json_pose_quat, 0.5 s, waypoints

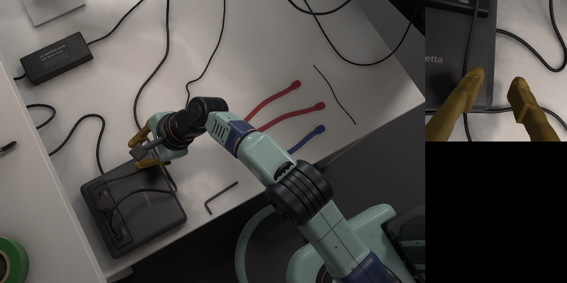R 278 -414 70, 59 -19 -78, -17 -98 11, 29. Camera 252 -177 895, -13 -22 -97, -88 48 1
{"arm": {"position": [0.278, -0.414, 0.070], "rotation": [0.078, 0.942, -0.062, 0.319], "gripper": 0.029}}

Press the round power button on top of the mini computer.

{"arm": {"position": [0.279, -0.413, 0.071]}}
